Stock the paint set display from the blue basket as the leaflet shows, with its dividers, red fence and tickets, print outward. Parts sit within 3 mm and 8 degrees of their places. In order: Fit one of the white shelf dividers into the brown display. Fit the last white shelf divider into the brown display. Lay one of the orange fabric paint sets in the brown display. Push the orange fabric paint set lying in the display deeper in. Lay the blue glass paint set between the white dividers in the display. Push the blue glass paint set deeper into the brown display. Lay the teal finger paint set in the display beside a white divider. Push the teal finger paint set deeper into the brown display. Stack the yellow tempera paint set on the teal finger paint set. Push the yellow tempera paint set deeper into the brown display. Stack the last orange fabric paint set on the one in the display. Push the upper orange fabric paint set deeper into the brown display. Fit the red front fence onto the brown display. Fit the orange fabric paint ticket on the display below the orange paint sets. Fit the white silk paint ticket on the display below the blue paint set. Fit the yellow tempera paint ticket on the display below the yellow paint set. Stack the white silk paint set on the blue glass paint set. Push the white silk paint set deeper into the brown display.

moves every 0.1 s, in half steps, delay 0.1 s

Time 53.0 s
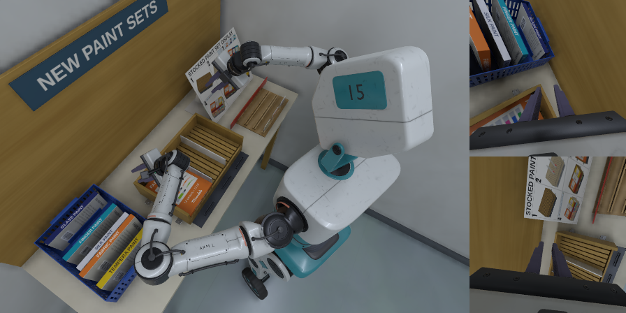C559 R481685441450582528571557459022e588644433 L414724362432571517452439563033e456668276

B537500500
B527500500
B516500500
hold
hold
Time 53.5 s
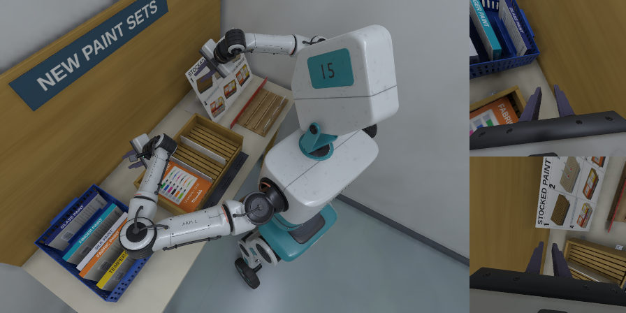C559 R473685451450582528571557459022e580644443 L406724373432571517452439563033e448668286

hold
hold
hold
hold
hold
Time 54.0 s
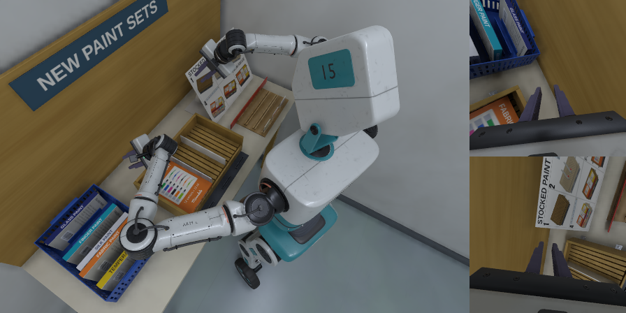C559 R473685451450582529571557459022e580644443 L407724372432571517452439563033e448668286

L493502493494496499500
L481506486486490497500
L474510482478486496500
L468512477474484496500
L466512475472482496500
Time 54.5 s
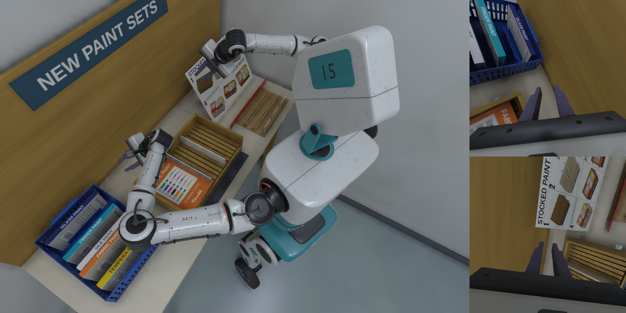C559 R473685451450582529571557459022e580644443 L401725368433574500444450566033e446667293

L466510473470482495500
L466510473470482495500
L466510473470480495500
L468508475472480496500
L468508475472482496500
